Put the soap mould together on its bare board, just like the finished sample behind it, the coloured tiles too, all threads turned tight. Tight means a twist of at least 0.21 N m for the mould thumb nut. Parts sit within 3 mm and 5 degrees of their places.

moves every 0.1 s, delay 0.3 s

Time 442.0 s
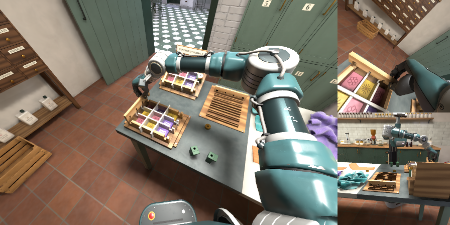C551 R463612367499600501410499544007t515536624i524559625m506559625r490540561l480537557e559550320

R500507500497500502500
R501510500
R500510499
R499512498
R499513498
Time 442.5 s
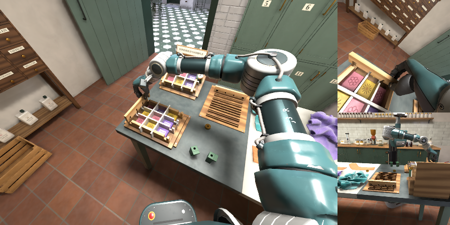C551 R463615367497600498410498544007t515536624i524559625m506559625r490540561l480537557e559552320

R499513499e497506501
R499512499e497505501
R499511499e497505501
R499510499
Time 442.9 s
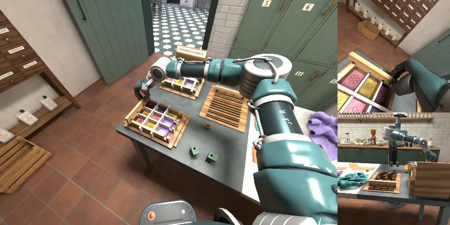C551 R463621367497600498410498544007t515536624i524559625m506559625r490540561l480537557e558555321

R499510499
R499509499
R499508499
R499506499
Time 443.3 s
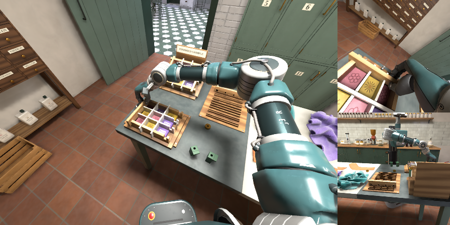C551 R463624367497600499410498544007t515536624i524558625m506558625r490540561l480537557e558556321

R499504499
hold
hold
Rt501511496i499495498m500495498l500499501
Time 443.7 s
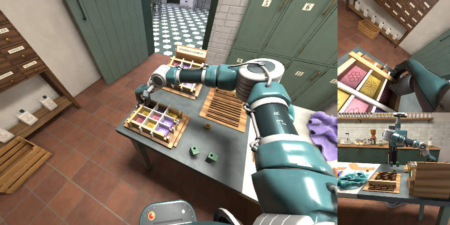C551 R463627367497600499410498544007t515536624i524558625m506558625r490540561l480537557e557558321

Rt500504499i500498499m500498499
R499500499t500499500i500501500m500501500l500501500
Rt500499500i500502500m500502500l500501499
R500499499t500499500i500502500m500502500
R500497499t500498500i500503500m500503500l501500500
R499488499t500495500i500505500m500505500r500500501l501500501
R500478499i500504500r500500502l500501501
R504471499500501500500r500500503
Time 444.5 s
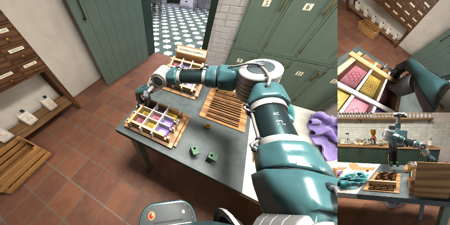C551 R464627367497600498410498544012t515533624i524561625m507561625r490540561l479537557e558558321

R510471500500504500500e509482497
R523478503500508499500r500500502l500501501
R536487506500512499500r500500502
R548494508500516499500r500500502
